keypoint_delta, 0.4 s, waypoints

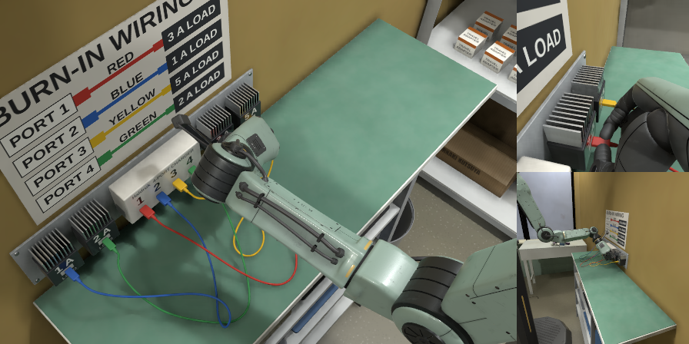R -49 853 638, -36 85 39, 76 2 65, 0, tips 22 42 128, 25 66 130, 8 53 77, -13 50 70. Base. Camera 928, 0 82 57, 100 0 0

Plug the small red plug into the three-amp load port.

R494501501503499504504499503t504521489i504481489m500501498r500501498
